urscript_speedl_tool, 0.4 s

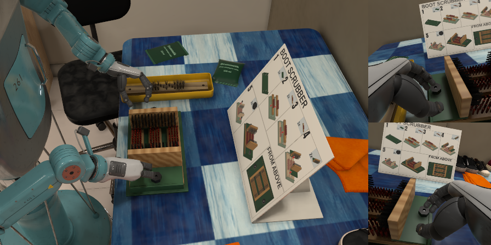R -140 837 619, 14 85 51, 98 -5 -20, 35, tips 15 23 124, 24 73 125, 6 72 125. L -161 837 893, 22 85 -48, -94 5 -34, 37, tips 15 -21 125, 24 -72 125, 6 -73 125. Base. Camera 1677, -1 73 69, 100 2 0

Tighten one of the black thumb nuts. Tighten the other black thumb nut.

speedl(in_tool([0.017, 0.067, 0.029, 0.13, -0.82, -0.24]), a=5) # right
rq_move(155) # right
set_thumb([-0.001, -0.006, 0.001]) # right
set_index([0.000, 0.003, 0.000]) # right
set_middle([0.000, 0.000, 0.000]) # right
speedl(in_tool([0.019, -0.065, 0.028, -0.15, -0.84, 0.22]), a=5) # left
rq_move(155) # left
set_thumb([0.000, 0.003, 0.000]) # left
set_index([0.001, -0.003, 0.000]) # left
set_middle([0.000, 0.000, 0.000]) # left
set_base([0.000, 0.000, 0.000])
